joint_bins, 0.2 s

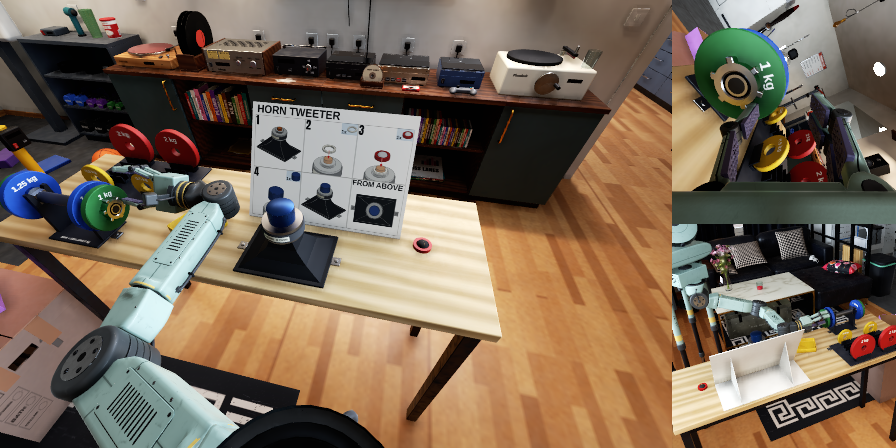R joints -50 70 83 84 21 -92 32, 916 288 936, 50 87 1, 39 -23 89, 65. Torso joints 616. Base. Camera 234 -25 1350, 69 -21 -70, -30 -96 0

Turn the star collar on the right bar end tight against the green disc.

117 121 134 137 134 129 125 140 128 128 128 128
